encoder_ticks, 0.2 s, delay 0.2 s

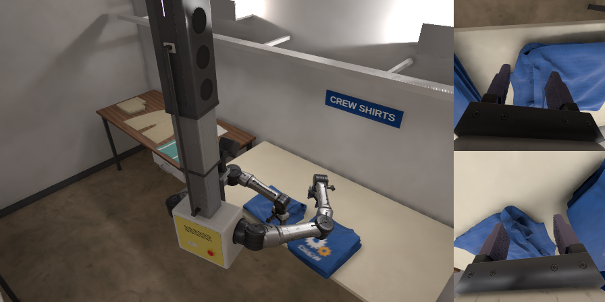R joints 71 44 -62 74 79 -96 -117, 623 -344 106, 1 13 -99, -60 -79 -11, 70. L joints 94 -19 -104 79 94 -83 69, 391 -211 82, 7 12 -99, 47 87 14, 56. Torso joints 253. Base. Camera -914 -742 1529, 70 46 -55, 51 -86 -7
2856,2552,1342,2892,2951,956,718,70,3123,1835,864,2952,3117,1104,2833,56,253,0,0,2048

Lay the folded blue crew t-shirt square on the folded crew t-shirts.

2837,2503,1325,2897,2957,993,385,66,3121,1827,853,2953,3109,1099,2815,56,253,0,0,2048
